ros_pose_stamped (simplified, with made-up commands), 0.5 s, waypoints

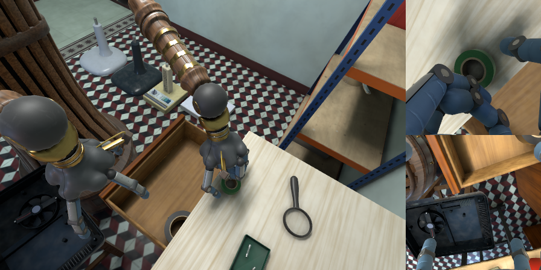R 570 -130 248, 4 6 -100, 44 -90 -4, 195, tips 0 -110 179, 109 0 179, 0 109 179, -109 0 179. L 825 115 187, 45 -7 -89, -17 -99 0, 100, tips 0 60 177, -17 0 140, 0 -60 179, 26 0 110. Camera 856 -187 808, -25 51 -82, 82 56 10
right_pose: {position: {x: 0.5702, y: -0.1304, z: 0.2476}, orientation: {x: -0.974, y: -0.224, z: -0.024, w: 0.027}}
right_gripper: {position: 0.1954}
right_thumb: {thumb_x: 0.0000, thumb_y: -0.1096, thumb_z: 0.1789}
right_index: {index_x: 0.1094, index_y: 0.0000, index_z: 0.1790}
right_middle: {middle_x: 0.0000, middle_y: 0.1094, middle_z: 0.1790}
right_ring: {ring_x: -0.1094, ring_y: 0.0000, ring_z: 0.1790}
left_pose: {position: {x: 0.8252, y: 0.1154, z: 0.1873}, orientation: {x: 0.969, y: -0.081, z: 0.232, w: 0.019}}
left_gripper: {position: 0.1000}
left_thumb: {thumb_x: 0.0000, thumb_y: 0.0599, thumb_z: 0.1772}
left_index: {index_x: -0.0170, index_y: -0.0001, index_z: 0.1404}
left_middle: {middle_x: 0.0004, middle_y: -0.0597, middle_z: 0.1791}
left_ring: {ring_x: 0.0258, ring_y: 0.0000, ring_z: 0.1096}

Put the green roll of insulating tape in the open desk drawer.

right_pose: {position: {x: 0.5706, y: -0.1304, z: 0.2473}, orientation: {x: -0.974, y: -0.224, z: -0.024, w: 0.027}}
left_pose: {position: {x: 0.8275, y: 0.1149, z: 0.1813}, orientation: {x: 0.969, y: -0.081, z: 0.234, w: 0.020}}
left_gripper: {position: 0.0998}
left_thumb: {thumb_x: 0.0000, thumb_y: 0.0605, thumb_z: 0.1772}
left_index: {index_x: -0.0247, index_y: -0.0001, index_z: 0.1286}
left_middle: {middle_x: 0.0004, middle_y: -0.0596, middle_z: 0.1792}
left_ring: {ring_x: 0.0262, ring_y: 0.0000, ring_z: 0.1133}
